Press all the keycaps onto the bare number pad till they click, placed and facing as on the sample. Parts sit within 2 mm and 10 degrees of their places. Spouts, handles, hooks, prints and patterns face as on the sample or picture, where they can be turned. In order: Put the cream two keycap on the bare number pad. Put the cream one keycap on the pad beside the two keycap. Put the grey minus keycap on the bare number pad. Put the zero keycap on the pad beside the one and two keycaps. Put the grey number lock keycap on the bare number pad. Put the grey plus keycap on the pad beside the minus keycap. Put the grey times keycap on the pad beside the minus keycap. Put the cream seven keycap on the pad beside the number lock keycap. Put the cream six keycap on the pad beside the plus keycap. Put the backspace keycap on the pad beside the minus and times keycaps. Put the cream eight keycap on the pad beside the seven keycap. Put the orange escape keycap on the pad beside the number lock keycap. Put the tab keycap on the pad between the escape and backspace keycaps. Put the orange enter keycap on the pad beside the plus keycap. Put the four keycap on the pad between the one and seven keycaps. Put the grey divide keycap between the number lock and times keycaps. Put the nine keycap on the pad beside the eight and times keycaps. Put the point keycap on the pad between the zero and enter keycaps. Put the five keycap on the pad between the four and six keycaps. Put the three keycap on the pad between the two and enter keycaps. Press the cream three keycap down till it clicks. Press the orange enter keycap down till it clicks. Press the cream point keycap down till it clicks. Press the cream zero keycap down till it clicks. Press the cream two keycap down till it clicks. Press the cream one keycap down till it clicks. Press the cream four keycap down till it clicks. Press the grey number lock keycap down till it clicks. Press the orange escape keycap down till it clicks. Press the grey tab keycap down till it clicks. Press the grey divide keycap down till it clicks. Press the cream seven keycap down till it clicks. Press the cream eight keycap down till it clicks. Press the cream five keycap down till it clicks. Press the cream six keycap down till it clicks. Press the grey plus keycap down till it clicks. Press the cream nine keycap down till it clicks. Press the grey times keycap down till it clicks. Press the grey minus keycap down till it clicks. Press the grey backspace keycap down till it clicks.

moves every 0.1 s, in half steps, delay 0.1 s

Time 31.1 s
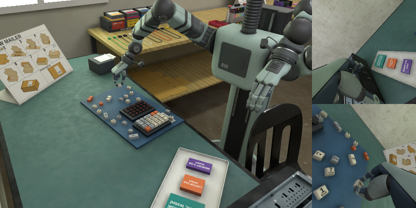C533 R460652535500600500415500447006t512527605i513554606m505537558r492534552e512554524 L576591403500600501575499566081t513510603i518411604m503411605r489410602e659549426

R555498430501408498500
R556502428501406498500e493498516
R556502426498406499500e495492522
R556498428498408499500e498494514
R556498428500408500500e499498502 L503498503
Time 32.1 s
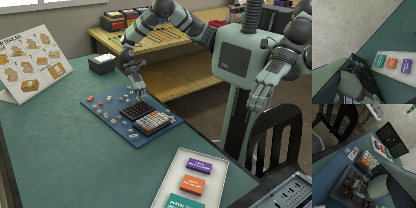C533 R489652497500600500561500421006t512527605i513554606m505537558r492534551e511556522 L576592402500600501575499566081t513510603i518411604m503411605r489410602e659549425

hold
R502500501498498499500
hold
hold
R503510503500502500500t501505499i501495499m500500499
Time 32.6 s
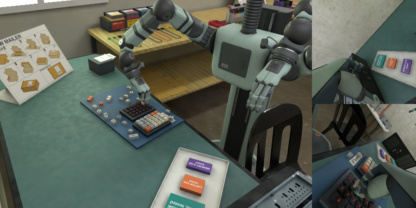C533 R491652495500600500567500426006t512527605i513554606m505537558r492534551e511557521 L576591403500600501575499566081t513510603i518411604m503411605r489410602e659549426

R502518505502504501500t500502500i500498500
R502516505t500499500i500501500m500500501
R501510503m500500501
Rt500499500i500501500
Rt500499500i500501500
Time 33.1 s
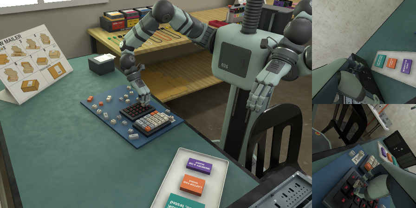C533 R491656496500600501566500425008t512525605i513555606m505537559r492534551e511559520 L576591403500600501575499566081t513510603i518411604m503411605r489410602e659549425

Rt500497500i499503500
Rt500494499i499505499m500500501r500500501
R501488503i500505499m500500502r500500503
R500478504i500503499
R493476521498508499500i500501500m500500502r500500503
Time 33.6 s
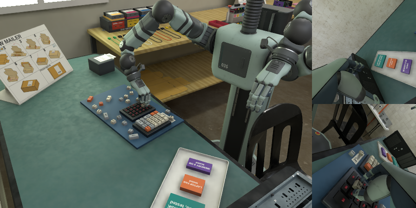C533 R491654496500600500566500425016t512520604i512560605m505537560r492534553e511557520 L576591403500600501575499566081t513510603i518411604m503411605r489410602e659549425

R484480541498516499500
R471488570500526500500 L501498503
R459496593500536500500i500499500m500500501
R453500606500540500500
R453502606500540500500m500500501
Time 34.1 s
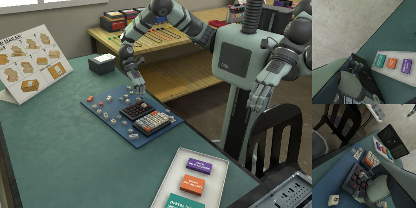C533 R483651513500600500547500412017t512519604i512560606m505537562r492534555e507554534 L576591402500600501575499566081t513510603i518411604m503411605r489410602e659549425

R459512593500536500500
R467526575500530500500
R480538546502518501500
R491540520502508501500
R500524504
